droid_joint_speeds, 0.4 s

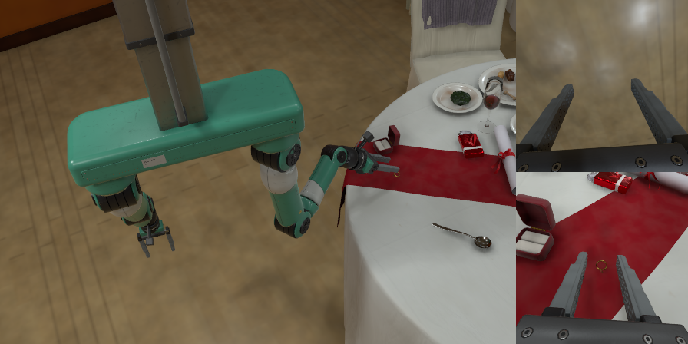R joints 50 -1 113 153 64 31, 205 -593 807, 15 -81 -57, -98 -19 0, 40. L joints 2 27 26 0 -53 -2, 337 211 527, 0 0 -100, 0 100 0, 80. Torso joints 196. Base. Camera -1073 -26 2195, 71 -8 -70, -23 -97 -12

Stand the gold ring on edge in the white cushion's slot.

[0.02, 0.01, -0.19, -0.05, -0.15, 0.10, 0.62, 0.00, 0.00, 0.00, 0.00, 0.00, 0.00, 0.00, 0.000, 0.000, 0.000, 0.000]
